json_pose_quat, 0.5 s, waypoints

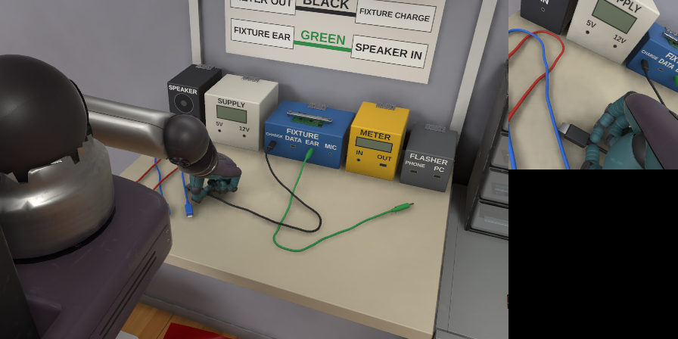R 472 -3 -6, 5 17 -98, 96 -27 0, 0, tips 18 36 105, 19 53 107, 7 44 72, -10 41 64, -21 39 58. Base. Camera -256 -306 579, 80 23 -55, 28 -96 1
{"arm": {"position": [0.472, -0.003, -0.006], "rotation": [0.053, -0.792, -0.604, -0.071], "gripper": 0.000, "thumb": [0.018, 0.036, 0.105], "index": [0.019, 0.053, 0.107], "middle": [0.007, 0.044, 0.072], "ring": [-0.010, 0.041, 0.064], "little": [-0.021, 0.039, 0.058]}, "base": [0.000, 0.000, 0.000]}

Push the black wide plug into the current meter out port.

{"arm": {"position": [0.472, -0.003, 0.000], "rotation": [0.054, -0.792, -0.604, -0.070], "thumb": [0.018, 0.040, 0.105], "index": [0.019, 0.051, 0.106], "middle": [0.007, 0.044, 0.067], "ring": [-0.010, 0.042, 0.060], "little": [-0.021, 0.040, 0.054]}}
